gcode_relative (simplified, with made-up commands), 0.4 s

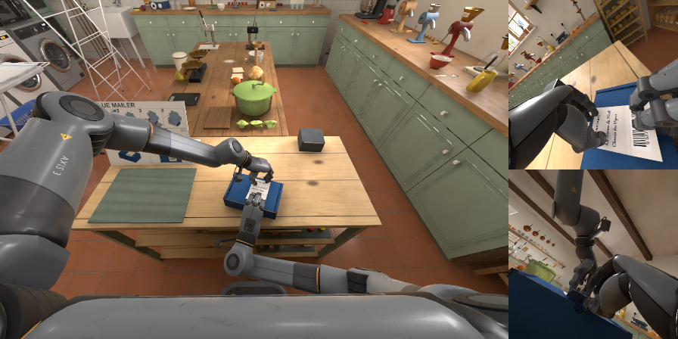R 438 -7 873, 87 -25 -43, 39 -20 90, 15, tips 17 29 124, 25 60 125, 6 60 124, -13 41 65. L 530 -32 863, 0 -2 -100, -28 96 -2, 32, tips 20 -22 124, 26 -71 125, 6 -70 125, -13 -40 66. Head -1 52. Camera 125 -1 1450, 62 -1 -78, -1 -100 0

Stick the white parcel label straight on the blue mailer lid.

T1 G91 G1 X-24.2 Y7.6 Z0.7 A0.0 B0.4 C0.3 S17.0
T1 M100 (middle) 0.0 1.0 -0.1
T1 M100 (ring) 0.0 -0.2 1.1
T2 G91 G1 X-0.1 Y0.2 Z-0.4 A0.0 B0.0 C0.0 S28.9
T2 M100 (thumb) -2.6 -1.1 0.2
